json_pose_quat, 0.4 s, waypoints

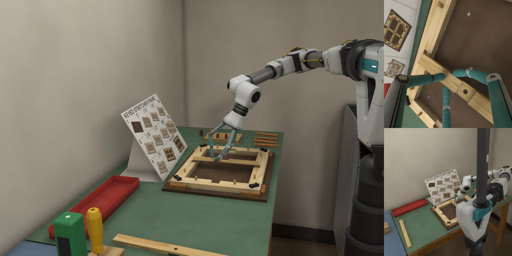R 513 -284 54, 45 12 -88, -88 24 -42, 23, tips 0 -12 196, 19 7 198, -19 7 198. Base. Camera 446 1044 556, 11 -96 -27, -99 -11 -2
{"arm": {"position": [0.513, -0.284, 0.054], "rotation": [0.221, -0.608, 0.756, -0.099], "gripper": 0.023, "thumb": [0.000, -0.012, 0.196], "index": [0.019, 0.007, 0.198], "middle": [-0.019, 0.007, 0.198]}, "base": [0.000, 0.000, 0.000]}

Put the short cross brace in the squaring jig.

{"arm": {"position": [0.513, -0.288, 0.045], "rotation": [0.216, -0.607, 0.757, -0.108], "gripper": 0.003, "thumb": [0.000, -0.010, 0.196], "index": [0.005, 0.003, 0.194], "middle": [-0.005, 0.003, 0.194]}}
